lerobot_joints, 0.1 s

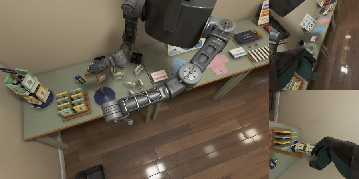R joints -16 11 -11 137 -54 -94 -7, 356 -388 449, -20 -80 -56, 97 -26 3, 18, tips 15 30 124, 24 62 126, 6 65 124, -10 43 56. L joints 85 -7 -84 36 98 -104 -129, 586 -30 494, 27 3 -96, 96 9 28, 23, tips 15 -28 125, 24 -66 126, 6 -66 125, -10 -40 66. Torso joints 692. Base. Camera 792 148 1311, -42 -22 -88, -44 90 -1
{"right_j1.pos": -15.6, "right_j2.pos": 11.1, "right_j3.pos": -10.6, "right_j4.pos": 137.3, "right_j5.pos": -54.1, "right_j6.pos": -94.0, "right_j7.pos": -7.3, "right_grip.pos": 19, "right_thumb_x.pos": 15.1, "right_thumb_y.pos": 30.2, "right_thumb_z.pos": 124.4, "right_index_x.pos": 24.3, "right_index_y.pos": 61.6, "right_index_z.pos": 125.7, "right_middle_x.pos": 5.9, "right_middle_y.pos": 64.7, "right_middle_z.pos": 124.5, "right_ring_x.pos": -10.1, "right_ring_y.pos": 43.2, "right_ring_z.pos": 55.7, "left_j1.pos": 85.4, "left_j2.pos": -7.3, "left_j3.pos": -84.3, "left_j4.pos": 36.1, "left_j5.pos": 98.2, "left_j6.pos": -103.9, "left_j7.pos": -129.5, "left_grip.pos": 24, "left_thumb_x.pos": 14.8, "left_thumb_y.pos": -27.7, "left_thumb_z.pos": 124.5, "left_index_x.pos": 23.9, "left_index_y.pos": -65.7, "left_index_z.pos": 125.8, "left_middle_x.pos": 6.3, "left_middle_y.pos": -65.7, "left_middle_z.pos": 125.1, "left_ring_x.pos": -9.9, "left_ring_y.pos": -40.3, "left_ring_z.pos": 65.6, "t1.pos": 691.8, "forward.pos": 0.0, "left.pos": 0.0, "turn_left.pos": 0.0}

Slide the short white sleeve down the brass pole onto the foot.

{"right_j1.pos": -15.1, "right_j2.pos": 11.7, "right_j3.pos": -10.8, "right_j4.pos": 137.6, "right_j5.pos": -53.8, "right_j6.pos": -94.8, "right_j7.pos": -7.5, "right_grip.pos": 4, "right_thumb_x.pos": 18.1, "right_thumb_y.pos": 40.2, "right_thumb_z.pos": 121.4, "right_index_x.pos": 22.3, "right_index_y.pos": 52.6, "right_index_z.pos": 122.7, "right_middle_x.pos": 5.7, "right_middle_y.pos": 63.3, "right_middle_z.pos": 123.4, "right_ring_x.pos": -10.1, "right_ring_y.pos": 43.2, "right_ring_z.pos": 55.7, "left_j1.pos": 85.4, "left_j2.pos": -7.3, "left_j3.pos": -84.3, "left_j4.pos": 36.0, "left_j5.pos": 98.2, "left_j6.pos": -103.9, "left_j7.pos": -129.5, "left_grip.pos": 24, "left_thumb_x.pos": 15.0, "left_thumb_y.pos": -27.8, "left_thumb_z.pos": 124.5, "left_index_x.pos": 23.9, "left_index_y.pos": -65.7, "left_index_z.pos": 125.8, "left_middle_x.pos": 6.3, "left_middle_y.pos": -66.2, "left_middle_z.pos": 125.1, "left_ring_x.pos": -9.9, "left_ring_y.pos": -40.3, "left_ring_z.pos": 65.7, "t1.pos": 691.3, "forward.pos": 0.0, "left.pos": 0.1, "turn_left.pos": 0.0}
